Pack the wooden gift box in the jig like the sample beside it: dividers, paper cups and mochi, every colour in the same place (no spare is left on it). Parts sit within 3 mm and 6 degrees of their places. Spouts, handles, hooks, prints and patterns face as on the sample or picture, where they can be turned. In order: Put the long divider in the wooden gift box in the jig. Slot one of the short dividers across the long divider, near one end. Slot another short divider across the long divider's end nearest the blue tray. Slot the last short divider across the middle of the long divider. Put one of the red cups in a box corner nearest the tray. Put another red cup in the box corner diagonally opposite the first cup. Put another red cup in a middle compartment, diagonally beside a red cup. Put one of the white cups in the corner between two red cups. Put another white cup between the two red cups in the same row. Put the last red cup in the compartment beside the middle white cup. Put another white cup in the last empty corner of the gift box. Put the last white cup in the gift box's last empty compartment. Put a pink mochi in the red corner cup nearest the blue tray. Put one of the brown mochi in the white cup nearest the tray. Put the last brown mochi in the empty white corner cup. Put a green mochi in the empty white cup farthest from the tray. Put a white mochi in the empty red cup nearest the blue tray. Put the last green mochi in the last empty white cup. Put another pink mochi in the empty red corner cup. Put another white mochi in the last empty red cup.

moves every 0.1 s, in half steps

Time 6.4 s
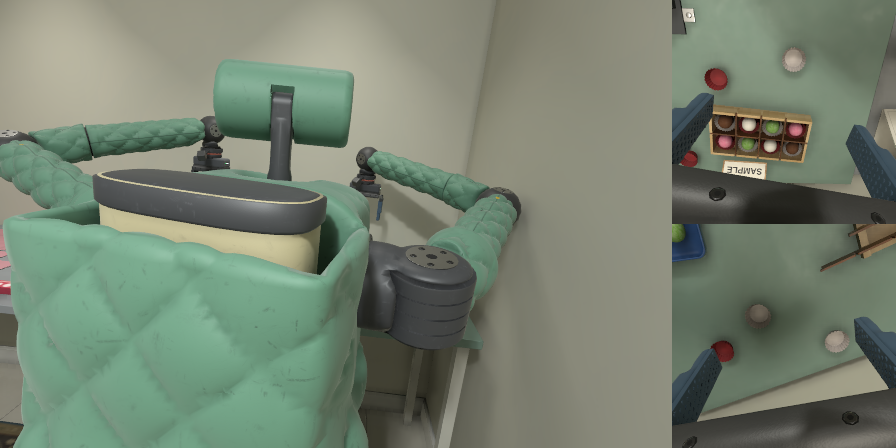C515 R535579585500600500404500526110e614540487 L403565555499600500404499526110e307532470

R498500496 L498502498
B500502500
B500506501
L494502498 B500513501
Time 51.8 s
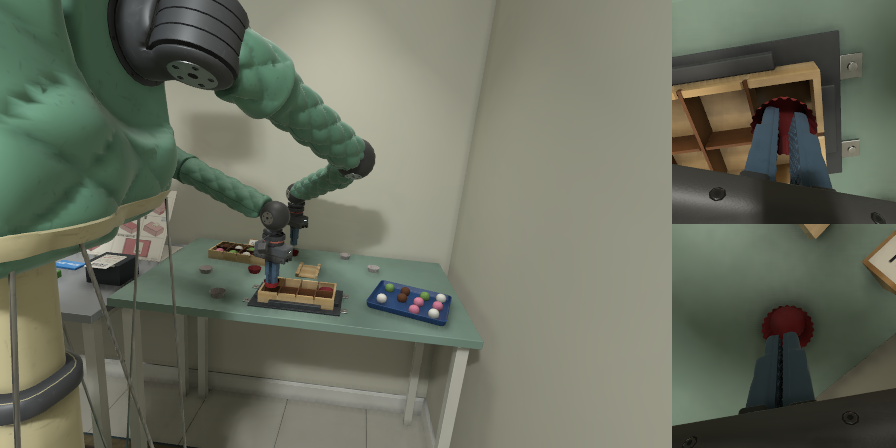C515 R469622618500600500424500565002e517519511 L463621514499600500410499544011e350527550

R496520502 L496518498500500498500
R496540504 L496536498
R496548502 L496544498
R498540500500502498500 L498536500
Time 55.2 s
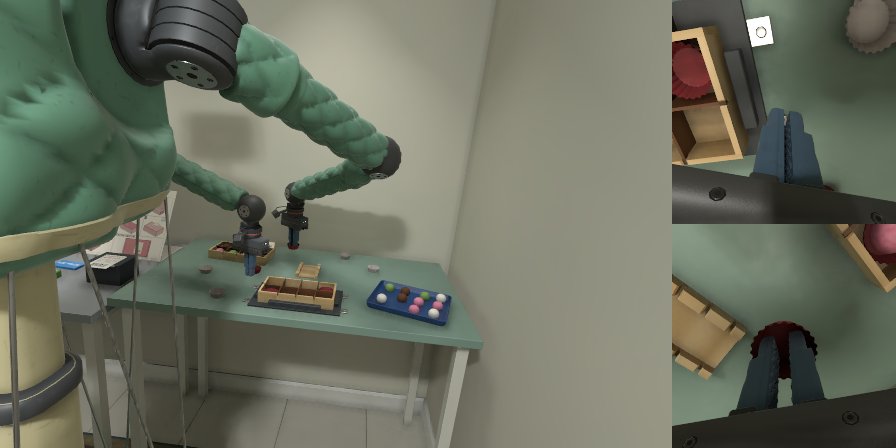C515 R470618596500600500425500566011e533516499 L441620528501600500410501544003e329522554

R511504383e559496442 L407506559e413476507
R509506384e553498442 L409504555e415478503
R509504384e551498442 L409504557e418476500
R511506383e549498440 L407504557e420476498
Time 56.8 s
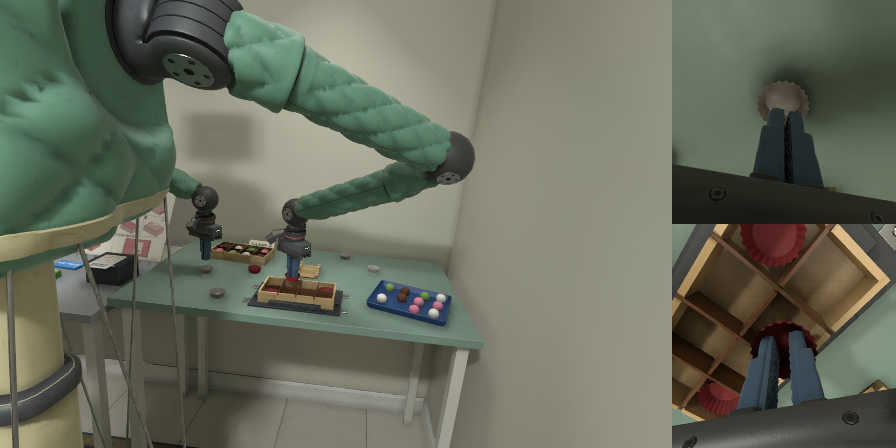C515 R478620527500600500425500566011e565510455 L397622557500600500410500544003e285510551

R496500498
hold
hold
L498500498
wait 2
R498520498 L498522500
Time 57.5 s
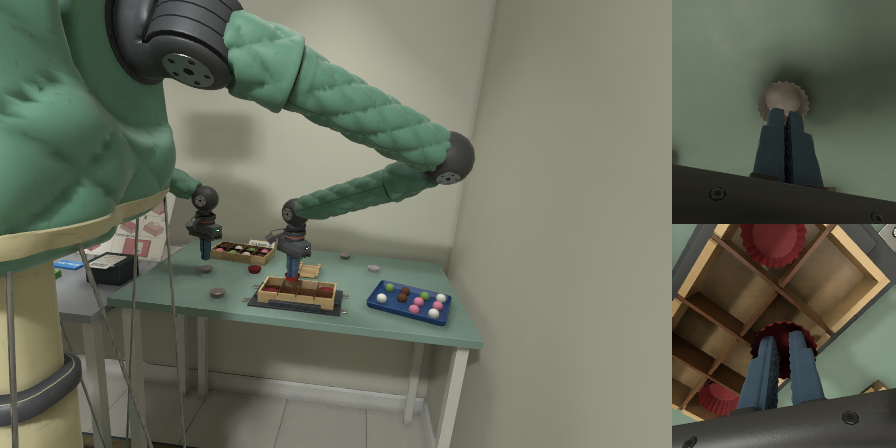C515 R478620527500600500425500566011e565510455 L397622556500600500410500544003e285510551

R500538498 L500542500
R500546498 L500550498
R500538500502500500500 L500540500
R496528498 L498532498
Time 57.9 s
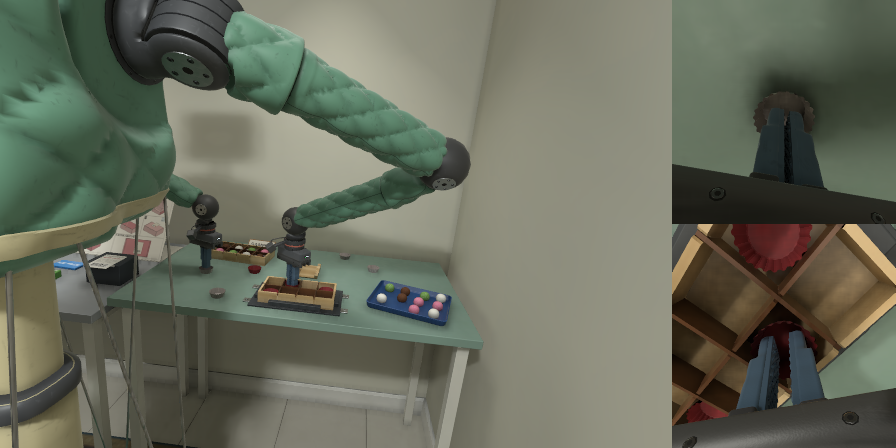C515 R478628527500600500425500566011e564514456 L398631557500600500410500544003e287515550

R496518498 L498518500
L498508498
R498502498
hold
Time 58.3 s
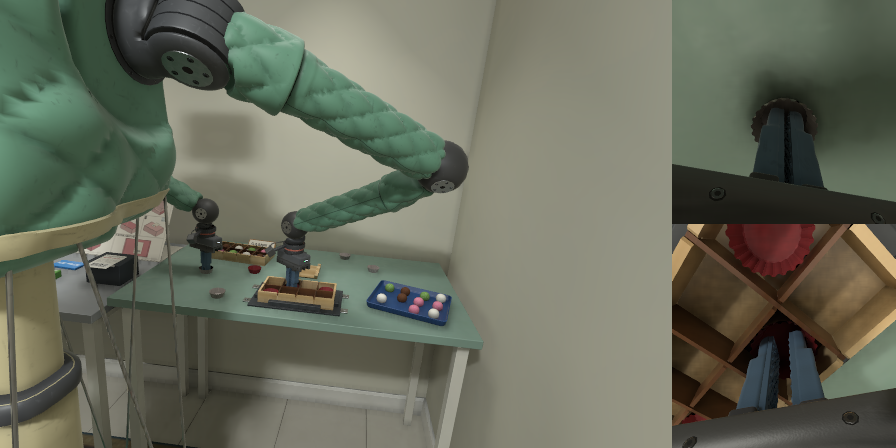C515 R478630527500600500425500566011e563516456 L398633557500600500410500544003e288517550

R498500498500500500495 L498500500500500500510
hold
hold
L496502498
hold
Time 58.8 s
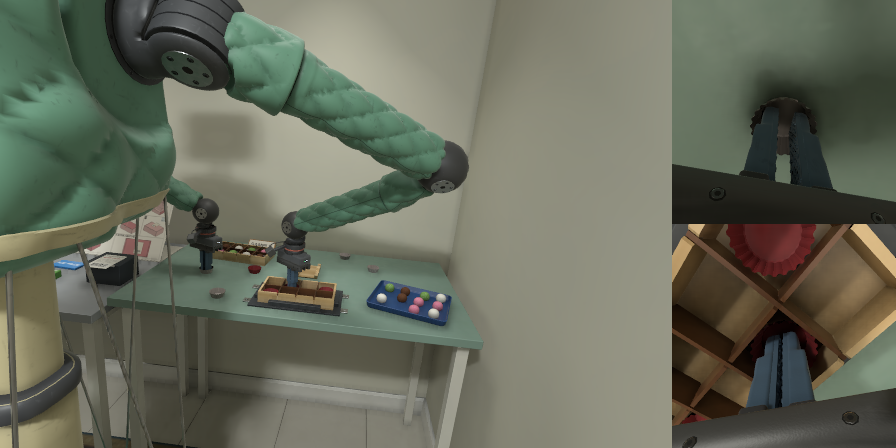C515 R478630527500600500425500566001e563515456 L398633557500600500410500544011e288517550

hold
hold
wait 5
R498472500e503482508 L498480498e503484508
R502448504e510470507 L502456496e499472510
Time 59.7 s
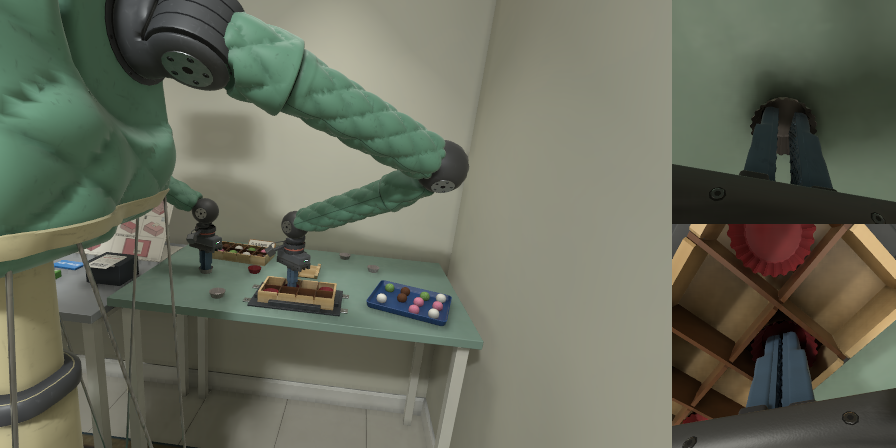C515 R478630526500600500425500566001e564514456 L397633557500600500410500544011e287516550

R514444531 L521434490e511468515
R527464560 L544434477e531474518
R540482585 L575454466e565492521
R547498594 L596486457e589516517
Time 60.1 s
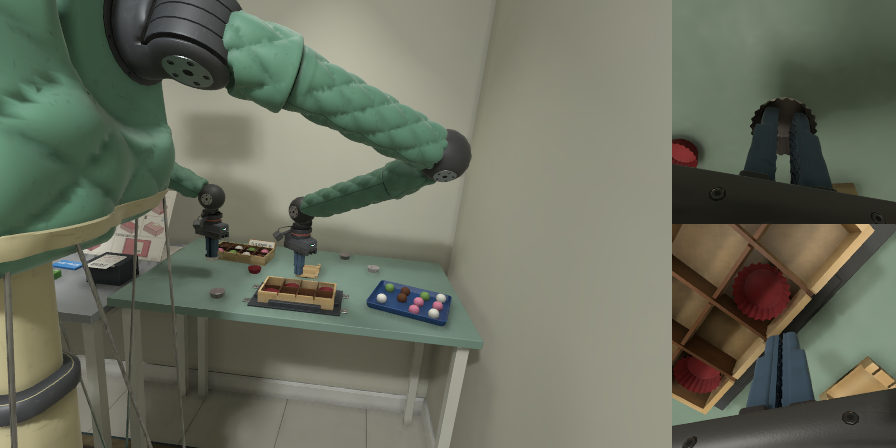C515 R483620538500600500425500566001e564509459 L406619553500600500410500544011e292510554

R547504598 L608504450e605528514
R546502600 L610506450e608526510
R545502596 L604504452e606526504
R545500596 L604502448e606524500
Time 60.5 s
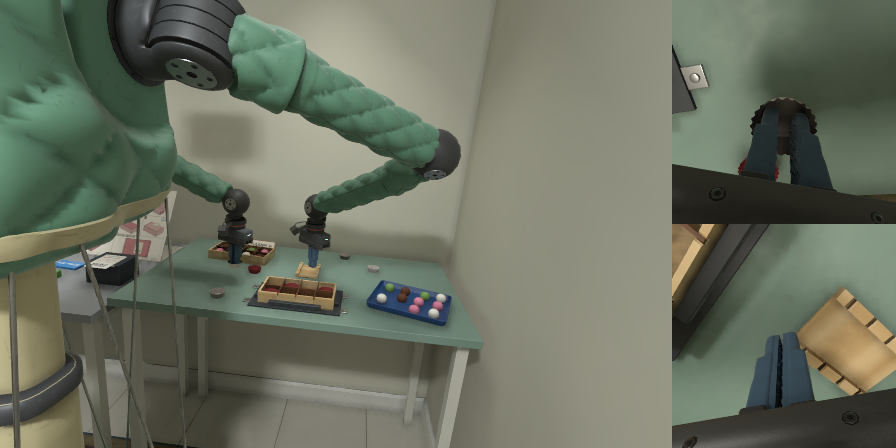C515 R494621559500600500425500566001e560509467 L429620543500600500410500544011e314516556

R543500598 L604502448
R545500596 L604502450
R544502600 L606504452e612528485
R547504598 L600504454e606518484
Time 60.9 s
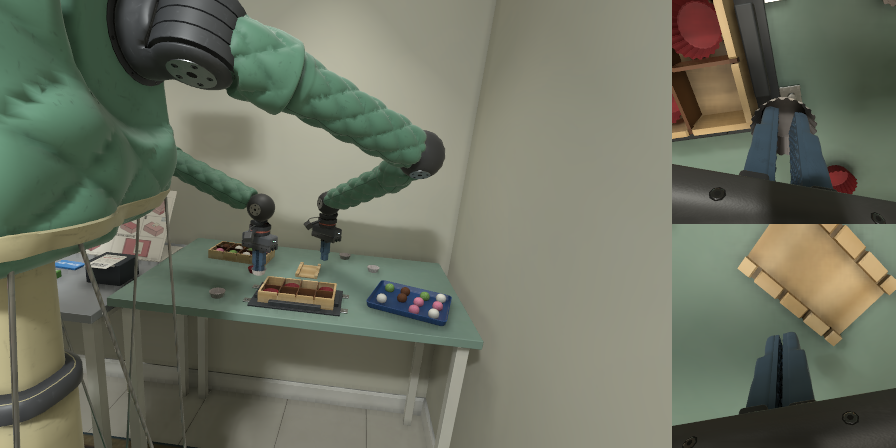C515 R503621580500600500424500566001e554511477 L452620533500600500410500544011e336522554

R545502598 L575502466
R545502598e440514572 L550502474
R543502596e432516575 L519502489
R543500598502498498500e424520576 L504500494
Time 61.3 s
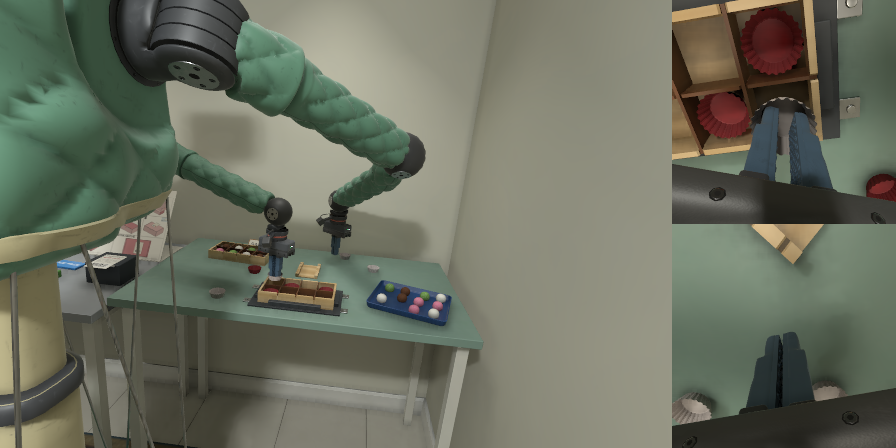C515 R513622600499600500424500566001e544512489 L464621527500600500410500544011e347524551

R543500596e413526582
R541502587e408526579
R531502565e416522568
R521500538
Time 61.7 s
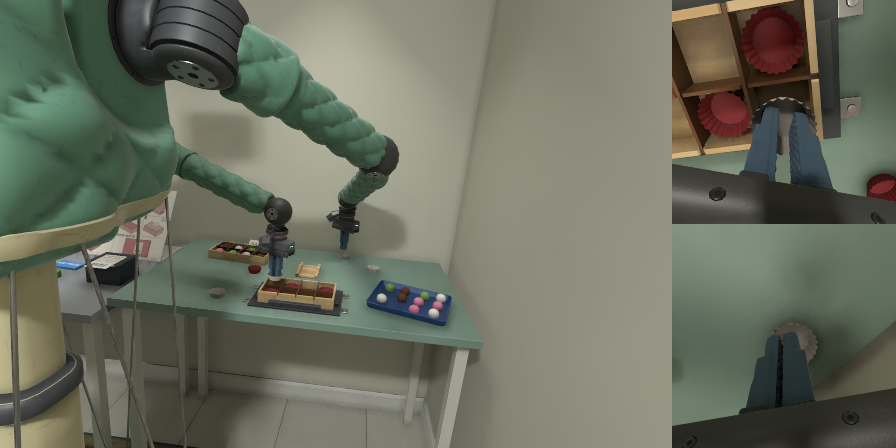C515 R521623617499600500424500565001e530515502 L464621528500600500410500544011e347524551

R511498517
hold
hold
hold
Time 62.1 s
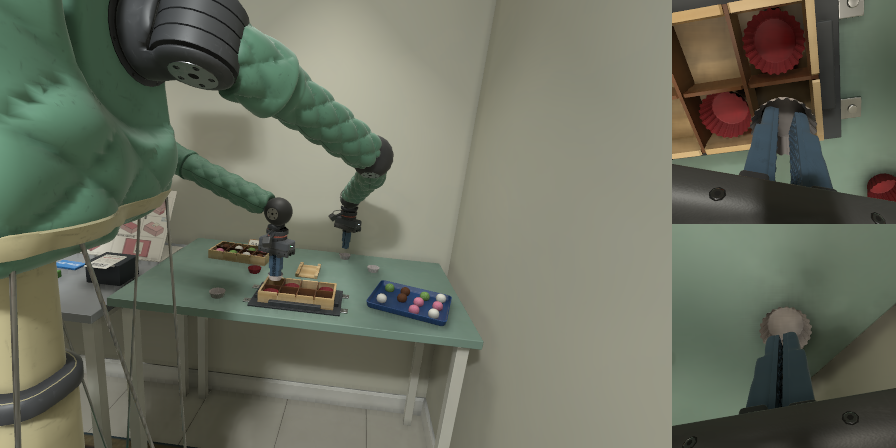C515 R524622621500600500424500565001e528516504 L464621527500600500410500544011e347524552

hold
hold
L496500500
hold
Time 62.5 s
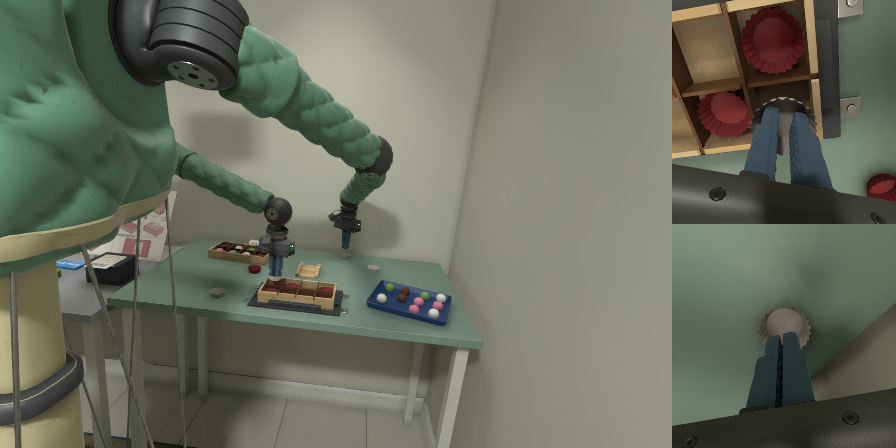C515 R523623621500600500424500565001e528516504 L464621528500600500410500544011e347524552

hold
hold
R500518500 L498518498502500500500
R502536502498500500500 L500534500
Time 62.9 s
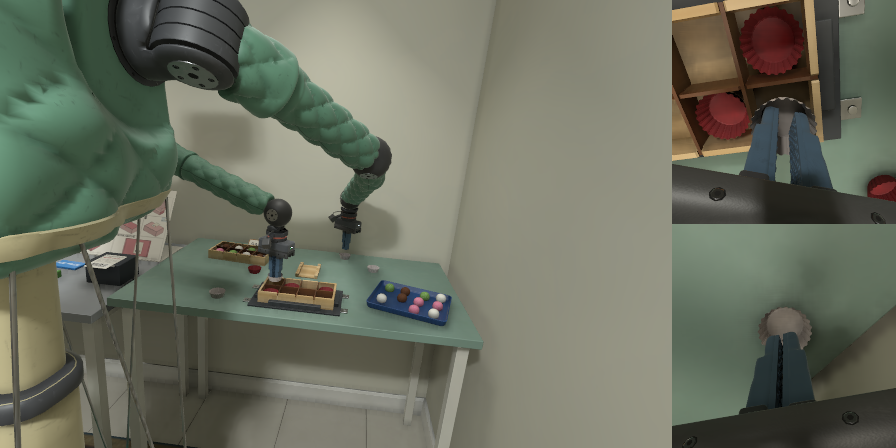C515 R524625621500600500424500565001e527516504 L464623528500600500410500544011e347524551

R498546502 L498542500
R496538500 L498536500
R498528496 L496526498
R498514496 L498516498
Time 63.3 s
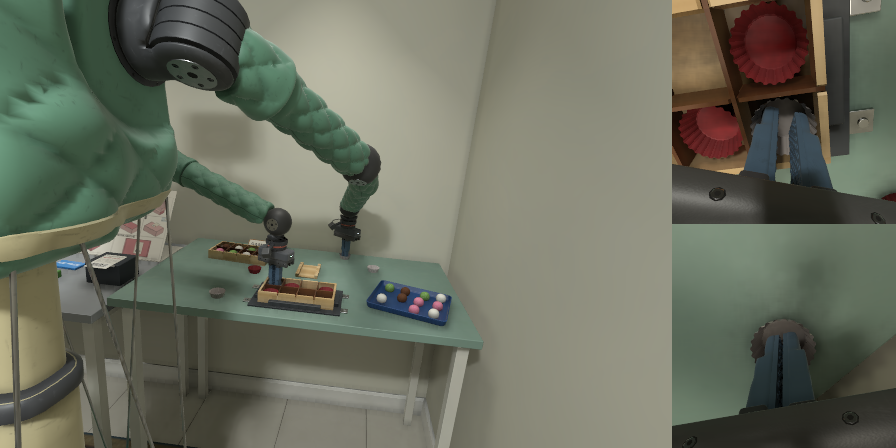C515 R524632622500600499424500565001e521522506 L464629528500600500410500544011e348529549

hold
hold
R498498498500502498511 L498500498500500500494
hold
